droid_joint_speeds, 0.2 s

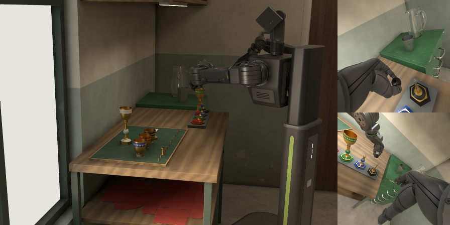R joints 143 88 -123 123 -91 71 -159, 441 -341 1029, 0 0 -100, 97 26 0, 81, tips 13 -10 103, 18 89 104, 3 90 105, -11 90 102, -24 88 86. L joints 82 -1 -83 66 49 -66 79, 622 -138 912, 1 -29 -96, -100 -3 0, 10, tips 13 -24 104, 13 -55 105, 5 -38 52, -9 -35 47, -18 -35 43. Torso joints 647. Base. Camera -925 1950 1394, 63 -74 -23, -76 -65 1

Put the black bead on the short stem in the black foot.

[0.00, -0.01, 0.00, 0.00, 0.00, 0.00, 0.01, 0.00, 0.000, 0.000, 0.000, 0.000, 0.000, 0.000, 0.000, 0.000, 0.000, 0.000, 0.000, 0.000, 0.000, 0.000, 0.000, 0.12, -0.24, -0.17, -0.24, 0.13, 0.08, 0.10, 1.00, 0.000, 0.000, 0.000, 0.000, 0.000, 0.000, 0.000, 0.000, 0.000, 0.000, 0.000, 0.000, 0.000, 0.000, 0.000, 0.001, 0.000, 0.000, 0.00]
